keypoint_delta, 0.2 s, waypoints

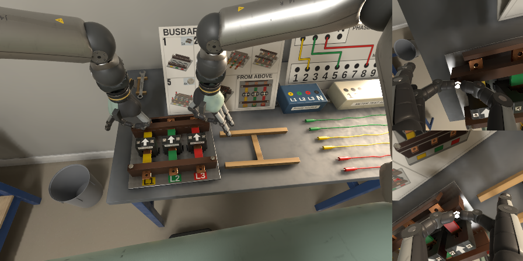R 36 527 395, -1 100 0, 92 1 -40, 7, tips 0 -14 128, 23 85 143, 0 11 131, -23 87 141. L -205 529 370, 0 100 -1, 98 0 -20, 7, tips 0 14 128, 23 -84 142, 0 -11 130, -23 -87 141. Base. Head -9 56. Camera 592, 0 83 56, 100 0 0

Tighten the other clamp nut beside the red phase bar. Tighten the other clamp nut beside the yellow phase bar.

R500501500513500506487500495t500506496i500503498m500487493r500496502 L500500501488500492511500508t500493496i500506503m500512493r500501501 B500500500 E501500
